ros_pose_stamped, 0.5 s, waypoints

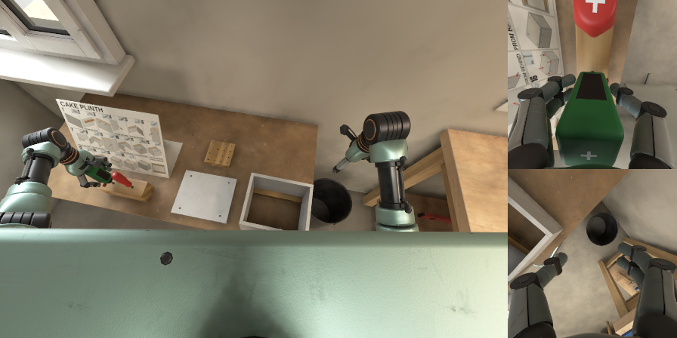R 435 -302 272, 15 -4 -99, 62 -78 12, 74, tips 0 -46 145, 12 45 146, -12 45 147. L 428 588 150, -1 -2 -100, -98 19 0, 49, tips 0 35 146, 12 -32 147, -12 -32 147. Base. Camera 114 2 893, 42 0 -91, 1 -100 0
right_pose: {position: {x: 0.4348, y: -0.3016, z: 0.2723}, orientation: {x: 0.941, y: 0.331, z: 0.062, w: 0.045}}
right_gripper: {position: 0.0736}
right_thumb: {thumb_x: 0.0000, thumb_y: -0.0461, thumb_z: 0.1452}
right_index: {index_x: 0.0115, index_y: 0.0445, index_z: 0.1465}
right_middle: {middle_x: -0.0115, middle_y: 0.0447, middle_z: 0.1465}
left_pose: {position: {x: 0.4280, y: 0.5879, z: 0.1503}, orientation: {x: 0.634, y: -0.773, z: 0.005, w: 0.008}}
left_gripper: {position: 0.0494}
left_thumb: {thumb_x: 0.0000, thumb_y: 0.0345, thumb_z: 0.1458}
left_index: {index_x: 0.0115, index_y: -0.0320, index_z: 0.1465}
left_middle: {middle_x: -0.0115, middle_y: -0.0321, middle_z: 0.1467}
base: {forward: 0.0000, left: 0.0000, turn_left: 0.000}

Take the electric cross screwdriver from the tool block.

right_pose: {position: {x: 0.4347, y: -0.3016, z: 0.2723}, orientation: {x: 0.941, y: 0.331, z: 0.062, w: 0.044}}
right_gripper: {position: 0.0738}
right_thumb: {thumb_x: 0.0000, thumb_y: -0.0459, thumb_z: 0.1451}
right_index: {index_x: 0.0115, index_y: 0.0448, index_z: 0.1465}
right_middle: {middle_x: -0.0115, middle_y: 0.0449, middle_z: 0.1465}
left_pose: {position: {x: 0.4282, y: 0.5879, z: 0.1416}, orientation: {x: 0.634, y: -0.773, z: 0.005, w: 0.008}}
left_gripper: {position: 0.0489}
left_thumb: {thumb_x: 0.0000, thumb_y: 0.0332, thumb_z: 0.1455}
left_index: {index_x: 0.0115, index_y: -0.0324, index_z: 0.1466}
left_middle: {middle_x: -0.0115, middle_y: -0.0325, middle_z: 0.1467}
base: {forward: 0.0001, left: 0.0001, turn_left: 0.000}
